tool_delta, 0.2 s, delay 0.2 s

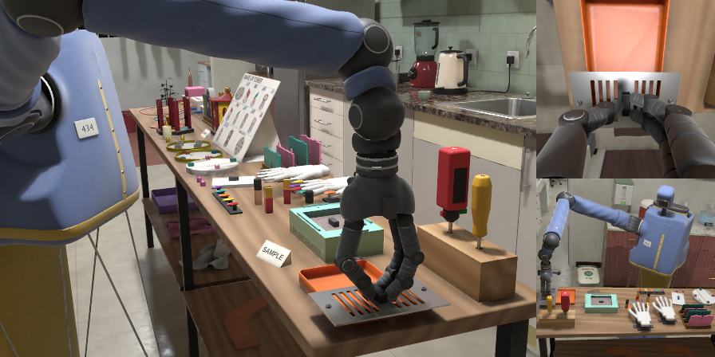R 153 391 834, 2 100 1, 97 -2 25, 9, tips 0 -15 176, 15 15 178, -15 17 178. Base. Camera 1300, -1 25 97, 100 4 0

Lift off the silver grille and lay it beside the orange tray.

R499500509499500499491t500515494i500488495m500488495 B500500500
